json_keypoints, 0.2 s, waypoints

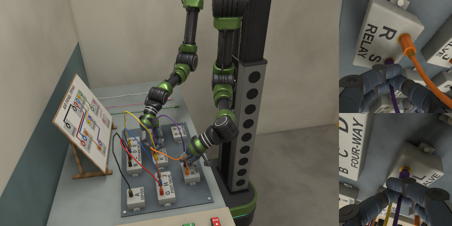R 421 284 77, -1 52 -86, -89 -39 -23, 0, tips 0 -2 142, 12 -3 143, -12 9 146. L 306 404 77, 34 -37 -86, 92 33 22, 0, tips 0 0 142, 12 -1 144, -12 -12 148. Base. Camera 492 1173 822, -14 -83 -54, -98 21 -6
{"right": {"points": [422.1, 221.6, 180.0, 430.2, 287.6, 79.6, 412.3, 279.9, 75.1], "thumb": [0.0, -2.2, 142.2], "index": [11.5, -2.9, 142.5], "middle": [-11.5, 8.5, 146.4]}, "left": {"points": [264.4, 448.4, 180.9, 314.9, 407.7, 79.4, 296.6, 401.1, 74.9], "thumb": [0.0, 0.3, 141.6], "index": [11.5, -0.5, 143.5], "middle": [-11.5, -11.6, 148.1]}, "base": [0.0, 0.0, 0.000]}

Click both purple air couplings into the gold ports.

{"right": {"points": [420.7, 219.8, 165.2, 429.8, 283.9, 63.7, 411.1, 275.8, 59.0], "thumb": [0.0, 8.8, 137.2], "index": [11.5, -6.3, 141.2], "middle": [-11.5, -8.1, 140.0]}, "left": {"points": [264.9, 448.9, 180.3, 315.0, 407.7, 78.9, 296.6, 401.1, 74.5], "thumb": [0.0, -23.1, 125.2], "index": [11.5, 17.3, 132.6], "middle": [-11.5, 18.0, 131.2]}, "base": [0.1, -0.2, 0.000]}
